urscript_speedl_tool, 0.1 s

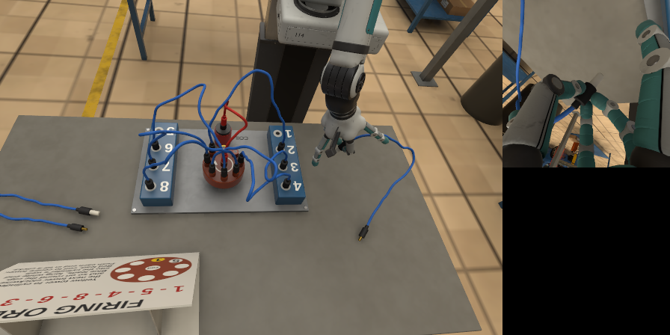R 327 578 470, 40 91 8, -19 0 98, 16, tips 0 -15 145, 90 -29 145, 8 12 145, -11 15 147, -100 -32 140. Base. Camera 1537, 10 84 54, 99 -12 0

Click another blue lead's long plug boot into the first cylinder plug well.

speedl(in_tool([-0.004, 0.219, 0.002, 0.03, -0.15, 0.11]), a=5)
rq_move(254)
set_thumb([0.000, -0.001, 0.011])
set_index([0.000, 0.000, 0.000])
set_middle([0.000, 0.000, 0.000])
set_ring([0.000, 0.000, 0.000])
set_little([0.000, 0.000, 0.000])
set_base([0.000, 0.000, 0.00])
